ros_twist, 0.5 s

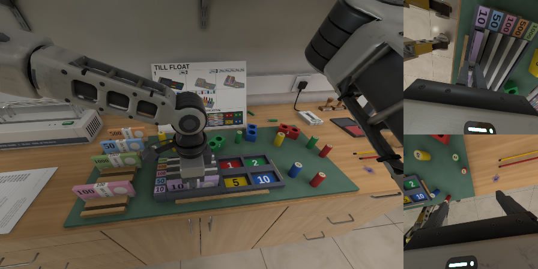R 381 -527 221, 0 0 -100, 0 -100 0, 110. L 346 -16 90, 0 0 -100, 100 -1 0, 11. Base. Camera 124 -11 436, 76 -10 -65, -13 -99 0

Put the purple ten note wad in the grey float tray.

right_twist: {linear: {x: 0.000, y: 0.000, z: 0.000}, angular: {x: 0.00, y: 0.00, z: 0.00}}
right_gripper: {position: 0.110}
left_twist: {linear: {x: 0.000, y: 0.000, z: -0.001}, angular: {x: 0.00, y: 0.00, z: 0.00}}
left_gripper: {position: 0.026}
cmd_vel: {linear: {x: 0.000, y: 0.000}, angular: {z: 0.000}}
